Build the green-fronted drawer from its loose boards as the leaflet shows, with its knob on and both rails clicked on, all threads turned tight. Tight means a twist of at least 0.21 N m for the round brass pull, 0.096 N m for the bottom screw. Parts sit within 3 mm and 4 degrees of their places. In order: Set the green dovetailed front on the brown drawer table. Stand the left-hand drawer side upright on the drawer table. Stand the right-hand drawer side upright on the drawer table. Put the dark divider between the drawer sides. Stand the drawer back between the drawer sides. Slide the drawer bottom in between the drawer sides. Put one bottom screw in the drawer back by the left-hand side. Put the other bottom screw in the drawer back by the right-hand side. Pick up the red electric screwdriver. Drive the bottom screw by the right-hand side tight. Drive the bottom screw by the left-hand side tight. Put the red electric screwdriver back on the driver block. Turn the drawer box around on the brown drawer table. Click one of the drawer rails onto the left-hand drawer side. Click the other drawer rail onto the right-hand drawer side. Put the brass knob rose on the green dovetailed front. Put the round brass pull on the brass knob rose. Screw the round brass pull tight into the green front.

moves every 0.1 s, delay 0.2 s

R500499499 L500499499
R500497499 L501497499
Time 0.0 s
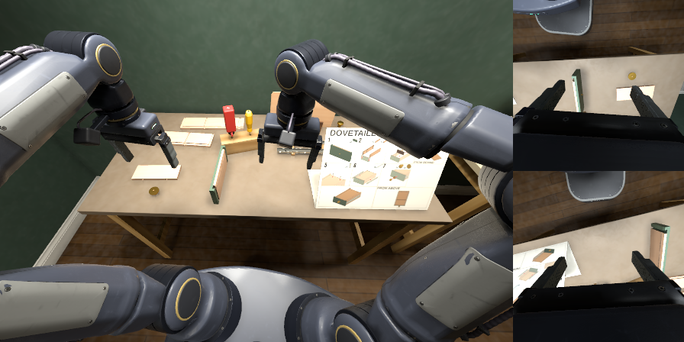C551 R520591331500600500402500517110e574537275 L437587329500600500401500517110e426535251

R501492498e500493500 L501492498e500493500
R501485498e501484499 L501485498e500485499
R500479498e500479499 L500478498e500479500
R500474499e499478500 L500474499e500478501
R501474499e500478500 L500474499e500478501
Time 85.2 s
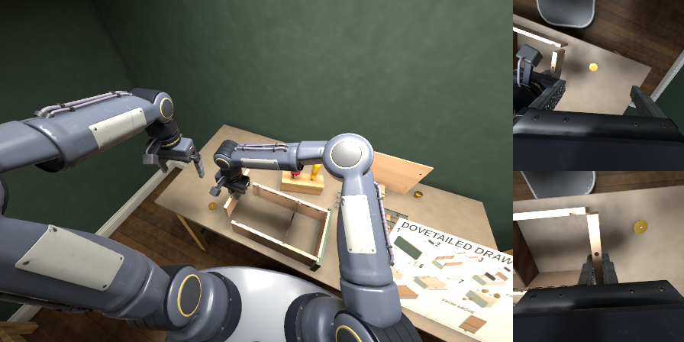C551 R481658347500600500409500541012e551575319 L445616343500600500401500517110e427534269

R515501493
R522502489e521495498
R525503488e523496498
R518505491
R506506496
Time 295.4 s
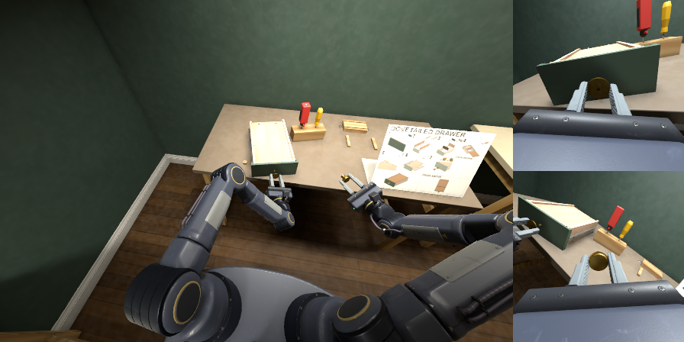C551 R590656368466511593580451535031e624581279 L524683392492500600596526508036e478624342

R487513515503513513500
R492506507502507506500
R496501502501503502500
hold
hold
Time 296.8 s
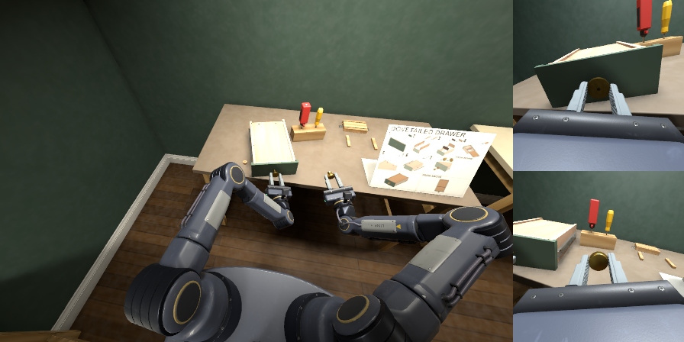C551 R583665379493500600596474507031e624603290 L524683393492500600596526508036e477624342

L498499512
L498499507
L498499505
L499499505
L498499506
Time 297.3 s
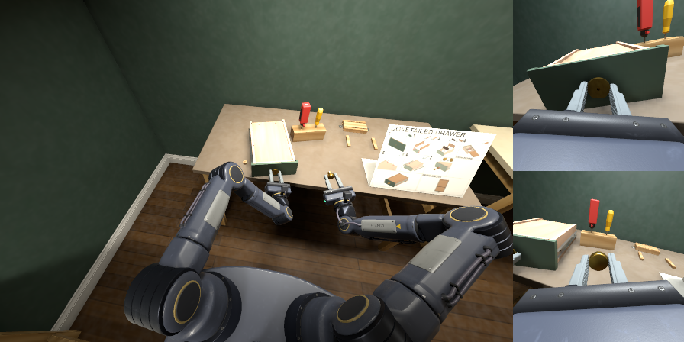C551 R583665379492500600596474507031e624603290 L524683398493500600596526507036e477623342

R499499499 L498499506
L498499504
hold
hold
L499499497
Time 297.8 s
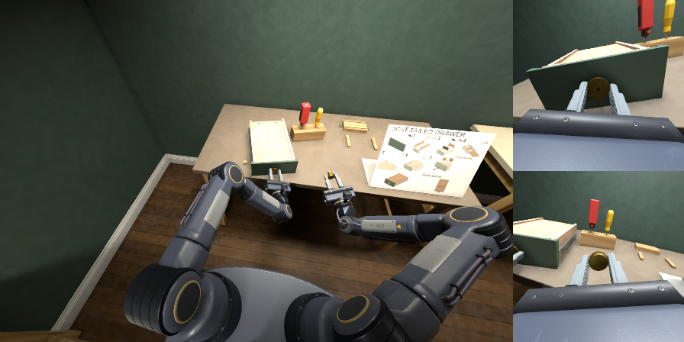C551 R583665379492500600596474507031e624603290 L524683400493500600596526507036e476623343

L499499492
L500500488
L500499489
L499499493
L499499497
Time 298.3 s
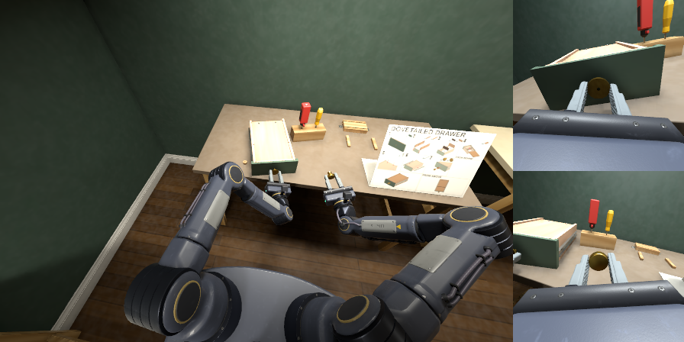C551 R583665378492500600596474507031e624603290 L524683397493500600596526507036e477623342

hold
hold
L499499505
L499499510500499500500
L498499510
L499500507
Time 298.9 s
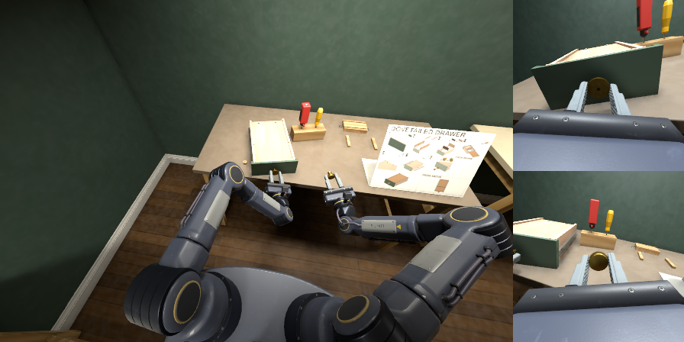C551 R583665378492500600596474507031e624603290 L524683397493500600596526507036e477624342

L498499506
L498499505
L499498505
L499498504
L499499502
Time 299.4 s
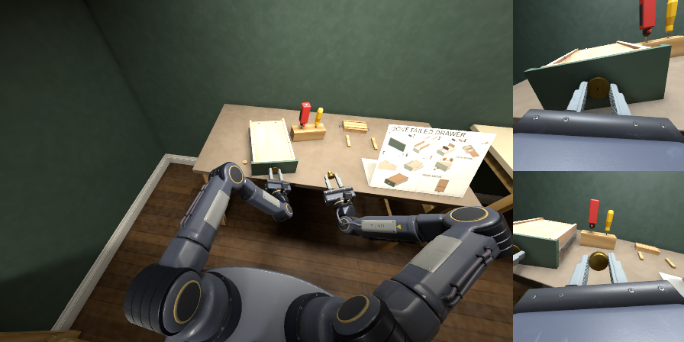C551 R583665378492500600596474507031e624603290 L524683401492500600596526508036e476624342

hold
hold
hold
L499499500500500500516
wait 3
L498499500
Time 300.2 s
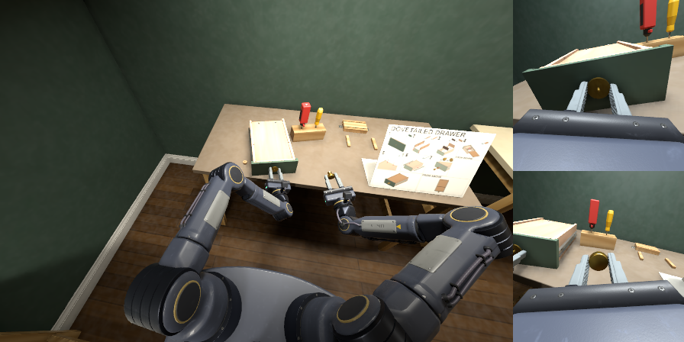C551 R583665378492500600596474507031e624603290 L524683402492500600596526508038e476624342

hold
L499499495
L499499487e504497499
L500499485
L500499491
hold
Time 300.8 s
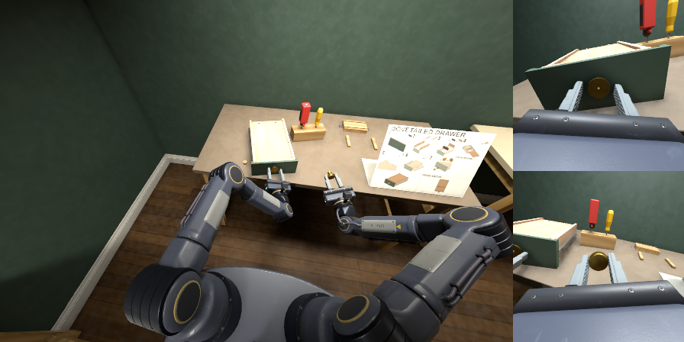C551 R583665378492500600596474507031e624603290 L524683400492500600596526508052e477624342

hold
hold
R486502500 L501497489499501500484
R471507502 L503492482498504500500
R457511503 L506476491495512502500
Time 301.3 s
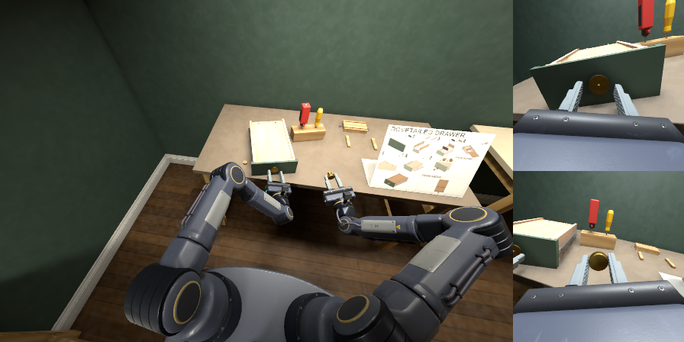C551 R583666378493500600596474507031e624604290 L524683397492500600596526508052e478624342

R450514504 L509459507491520504500
R446515504 L510451514488524505500
R445515504 L509452513487525506500
R446515504 L508458511487525508500
R445515504 L506463510487525510500
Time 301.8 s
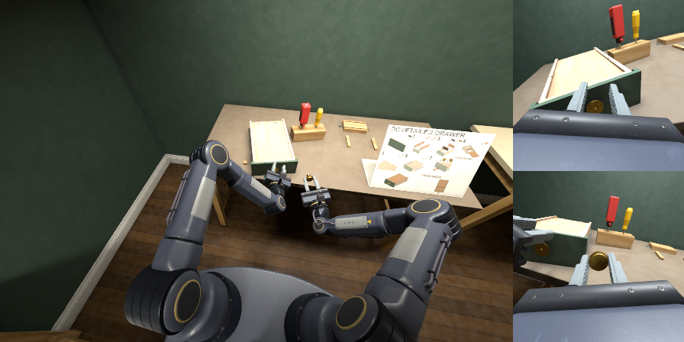C551 R556674381493499600596474507031e612619305 L529664398525518595590531470036e462595343

R447515503 L503471508486523511500
R448514505 L501477507486522513500e482455476
R456512511 L497482505486521515500e495459476
R469508517 L495486503486520516500
R484503518 L492489502485518518500
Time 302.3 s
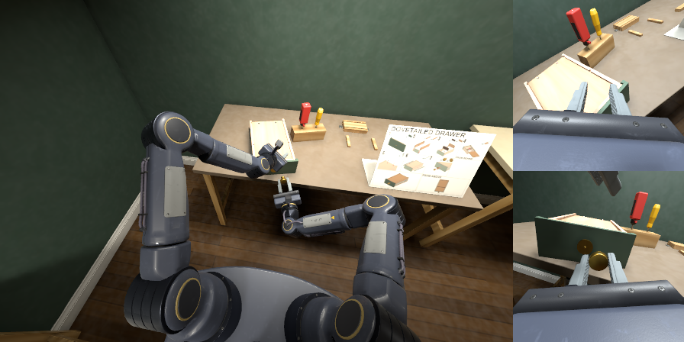C551 R531681384493500600596474507031e597630315 L531650402552544573565535433036e450572335

R494501515 L490492501485516519500
R500499508 L487495500485514520500
R500499502 L482500500484513522500
L478505499483511523500
L476510498483508523500
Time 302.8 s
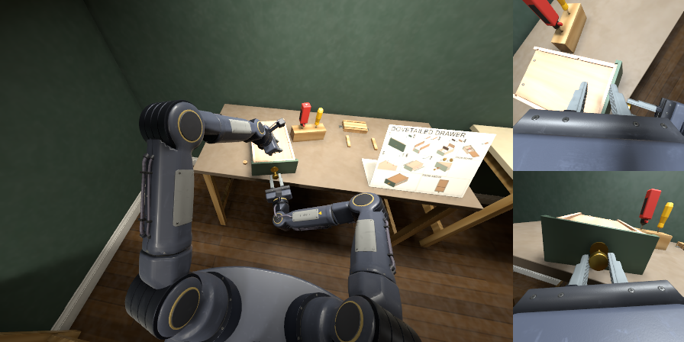C551 R524683391493500600596474507031e588634319 L526646404548577541530530409036e461557324

L475515497483505523500
L474518496483504524500
L475523496485503522500
L478527497487502519500
L486526497492501511500
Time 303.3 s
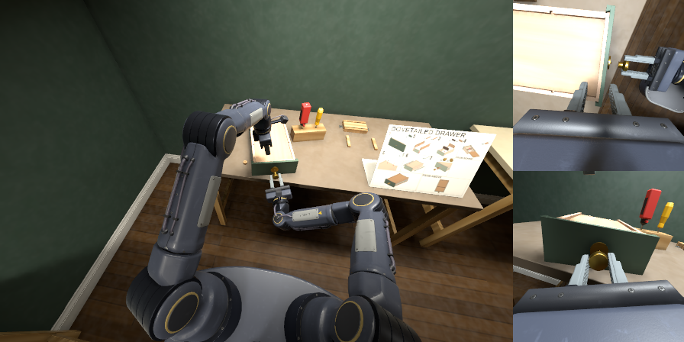C551 R524683391493500600596474507031e588634318 L513653404514599509510508401036e477566328

L495521498
L499511498
L500503499
L500500499
hold
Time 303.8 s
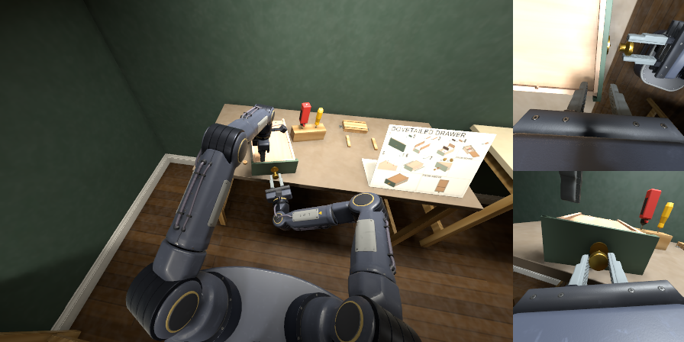C551 R524683391492500600596474507031e588634318 L508663403500600500508500400036e482579333

hold
hold
hold
R500499499 L500499498
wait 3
L499511499500500501500
L499522500
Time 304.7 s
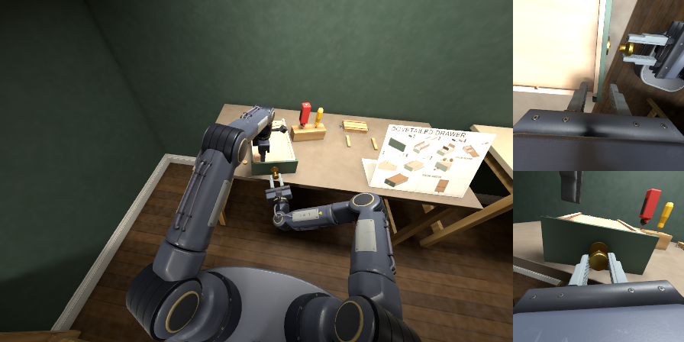C551 R524683391492500600596474507031e588634318 L508663403501600500508500400036e482578333

L499524499
L500518499500500500464
R500499499 L500510499
hold
hold
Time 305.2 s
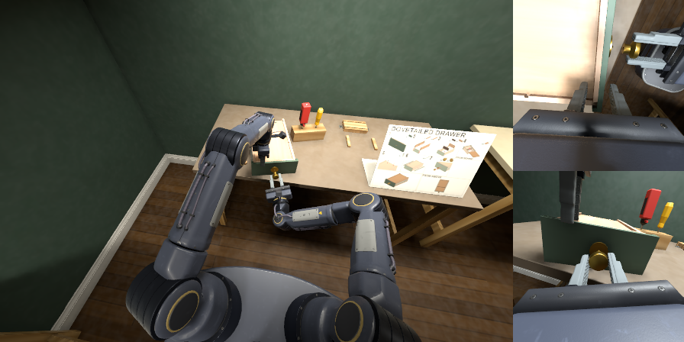C551 R524683391492500600596474507031e588634318 L508672403499600499508499400036e484583335

hold
hold
hold
hold
hold
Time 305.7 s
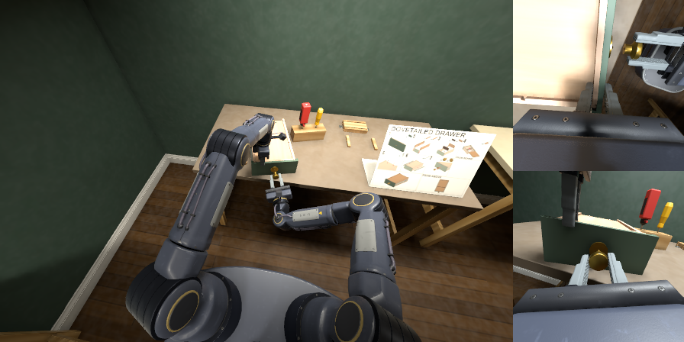C551 R525683391492500600596474507031e588634318 L508673403499600499508499400018e484584335

hold
R500500505
R499500511500499500500
R499500511
R499499507
R499499504
R500499503
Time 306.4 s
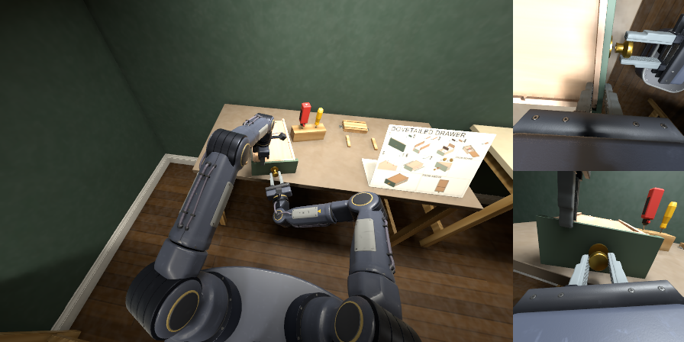C551 R525683395492500600596474508031e587634319 L508673403499600499508499400018e484584335

R500499503
R500499502
hold
hold
R500499500497500524500
R499499500495500549500
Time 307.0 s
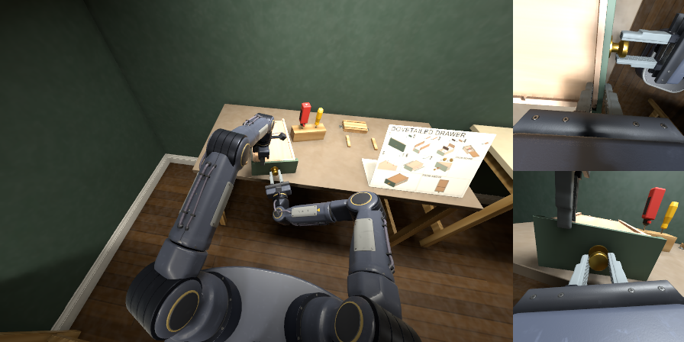C551 R524683397492500600596474508031e587634319 L508673403499600500508500400018e484584335

R500499500495500559500
R500500500495500560500
R500499500495500559500 L500499498
R500499500495500560500e505529481
R500499499495500561500e502515490
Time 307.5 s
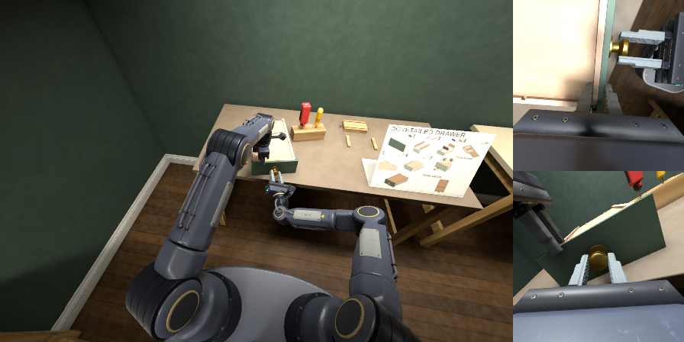C551 R524683397492500600586550507031e593647311 L508673403500600500508500400018e484584335

R500499499495500559500e500503499
R499499500495500559500e499501500
R499499500495500560500e499500500
R499499499495500560500e499500501
R500499499495500560500e500500500
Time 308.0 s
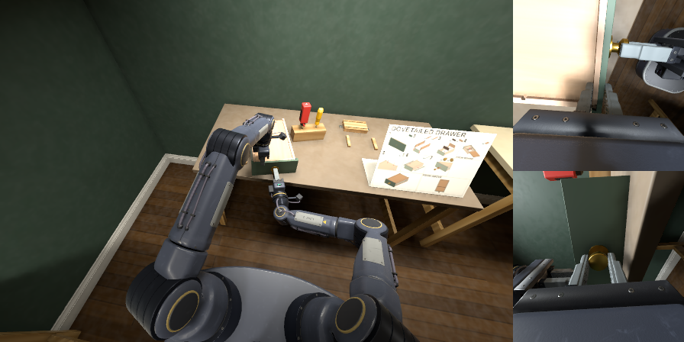C551 R524683397492500600493600499031e594654306 L508673403500600500508500400018e484584335

R500499500495500561500e499500501
R499499500495500560500e499500500
R499499500495500559500e499501500
R499499500495500560500e499499501
R499499499495500560500e500502499
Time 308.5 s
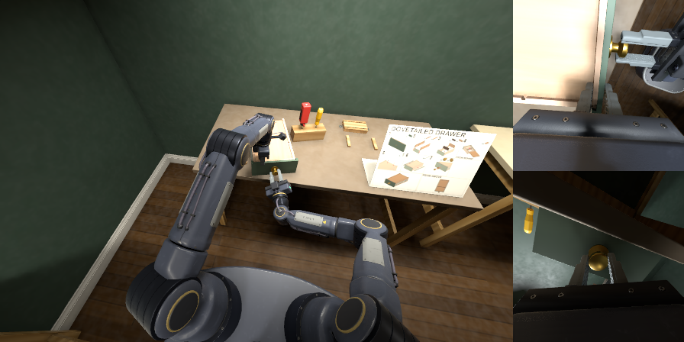C551 R524683397492501600404528492031e594655306 L508673403499600500508500400018e484584335

R499499499496500556500
R500499499498500535500e499515490
R500499499499500514500
hold
hold
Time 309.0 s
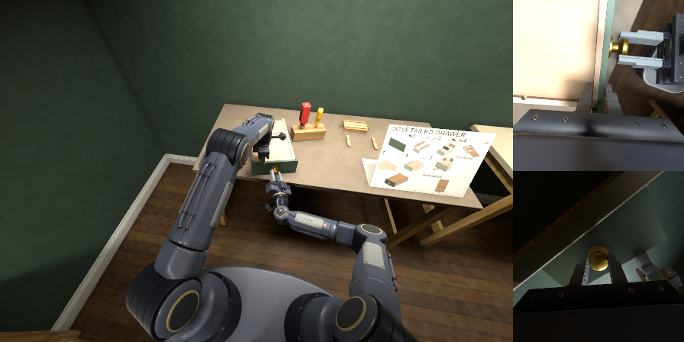C551 R524683397492500600416447493031e594659303 L508673403499600500508500400018e484584335

R499499500501500500510
R499499500501500500509
hold
hold
hold
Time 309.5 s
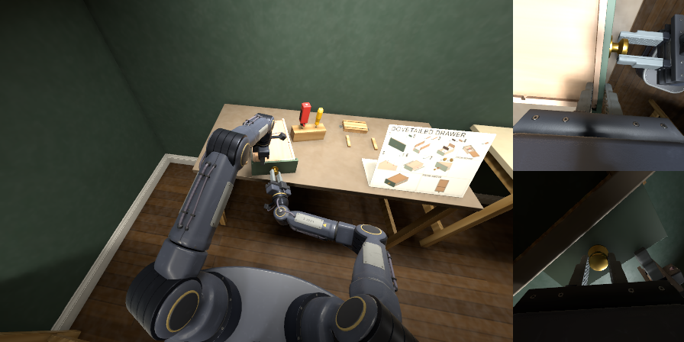C551 R524683397492500600417445494031e594659303 L508673403499600500508500400018e484584335

R500499499
R500499499500500496500
R500500499502500477500
R500500499504500457500
R500499499504500446500e496467523
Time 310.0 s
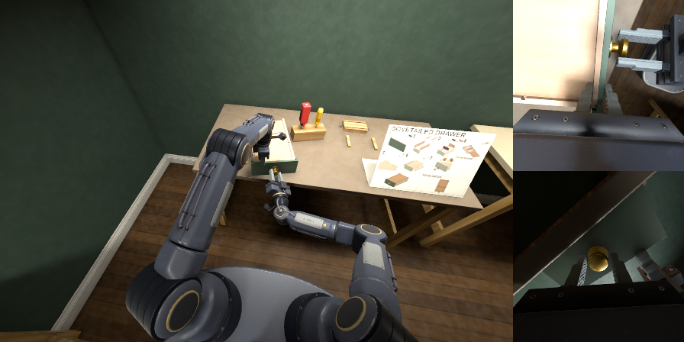C551 R524683397492500600416447493040e594658303 L508673403500600500508500400018e484584335

R499498499504500444500
R499499499504500445500
R500499499505500444500e486466521
R500499500505500445500
R500499500505500445500
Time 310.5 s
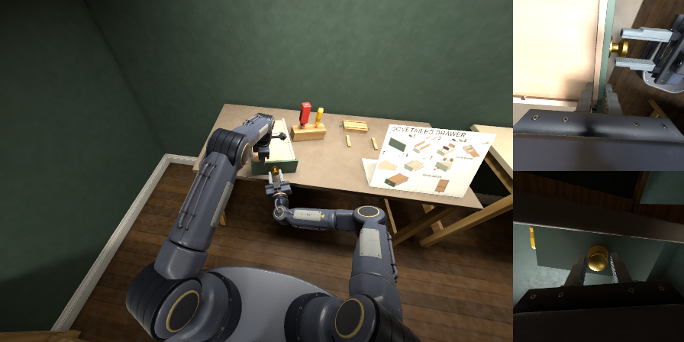C551 R524683397492500600407536492040e592643314 L508673403500600500508500400018e484584335

R500499499504501444500e487484510
R500499499504501444500e494494504
R500499499504500444500e498499501
R500499499505500444500e500499500
R499499499505500445500e500500500
